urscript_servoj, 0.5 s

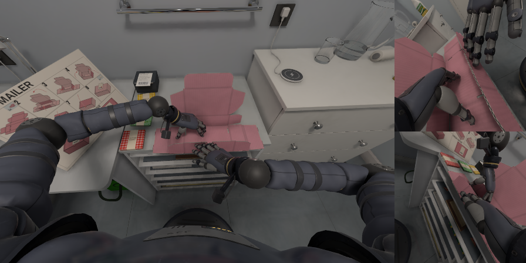R joints 46 44 -86 140 18 -71 54, 324 -39 811, 4 3 -100, 73 68 5, 31, tips 55 104 74, 27 144 97, 3 157 98, -16 143 97, -40 122 85. L joints 63 40 -83 101 78 -48 -22, 487 58 796, 5 1 -100, -21 98 0, 96, tips 16 13 123, 21 -102 125, 2 -109 125, -12 -107 121, -27 -101 104. Torso joints 654. Base. Camera 120 5 1355, 57 3 -82, 6 -100 0
servoj([0.8075, 0.7623, -1.5070, 2.4412, 0.3132, -1.2346, 0.9384]) # right
rq_move(172) # right
set_thumb([0.055, 0.104, 0.074]) # right
set_index([0.027, 0.144, 0.097]) # right
set_middle([0.003, 0.157, 0.098]) # right
set_ring([-0.016, 0.143, 0.097]) # right
set_little([-0.040, 0.122, 0.085]) # right
servoj([1.0938, 0.6928, -1.4499, 1.7627, 1.3567, -0.8322, -0.3886]) # left
rq_move(0) # left
set_thumb([0.016, 0.013, 0.123]) # left
set_index([0.021, -0.102, 0.125]) # left
set_middle([0.002, -0.109, 0.125]) # left
set_ring([-0.012, -0.107, 0.121]) # left
set_little([-0.027, -0.101, 0.104]) # left
set_torso([0.654])
set_base([0.000, 0.000, 0.0000])

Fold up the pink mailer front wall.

servoj([0.9918, 0.5195, -1.3873, 2.2227, 0.8026, -1.5661, 0.9603]) # right
rq_move(176) # right
set_thumb([0.056, 0.104, 0.074]) # right
set_index([0.027, 0.143, 0.097]) # right
set_middle([0.004, 0.153, 0.102]) # right
set_ring([-0.019, 0.146, 0.095]) # right
set_little([-0.040, 0.122, 0.086]) # right
servoj([1.0979, 0.6702, -1.4682, 1.7360, 1.3567, -0.8657, -0.3866]) # left
set_thumb([0.015, 0.012, 0.123]) # left
set_index([0.021, -0.106, 0.124]) # left
set_middle([0.005, -0.105, 0.127]) # left
set_ring([-0.012, -0.107, 0.122]) # left
set_little([-0.028, -0.104, 0.102]) # left
set_base([0.000, 0.000, -0.0003])
